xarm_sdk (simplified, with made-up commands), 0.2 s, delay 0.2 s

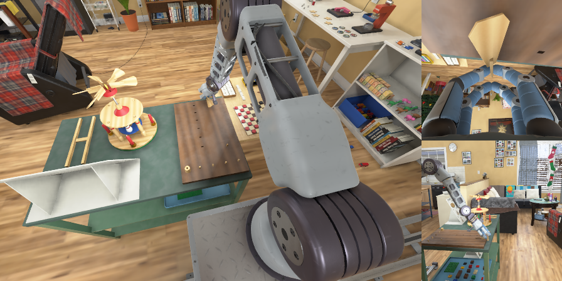R 995 31 57, 61 12 -79, -19 98 0, 0, tips 18 -8 145, 18 8 145, -18 4 146, -18 -6 146. Base. Camera 230 174 703, 55 -13 -82, -22 -98 0
arm.set_servo_cartesian([995.3, 31.1, 56.8, 180.0, 38.3, -168.9])
arm.set_gripper_position(0)
arm.move_thumb(18.4, -7.8, 145.3)
arm.move_index(18.4, 7.9, 145.3)
arm.move_middle(-18.4, 4.4, 146.3)
arm.move_ring(-18.4, -6.0, 146.2)
base.move(0.0, 0.0, 0.0)

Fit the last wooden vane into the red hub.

arm.set_servo_cartesian([993.5, 35.4, 100.8, 185.0, 38.1, -159.9])
arm.move_thumb(18.4, 2.2, 140.7)
arm.move_index(18.4, -7.5, 137.6)
arm.move_middle(-18.4, -14.8, 135.6)
arm.move_ring(-18.4, 13.2, 135.7)
base.move(0.0, 0.2, 0.0)
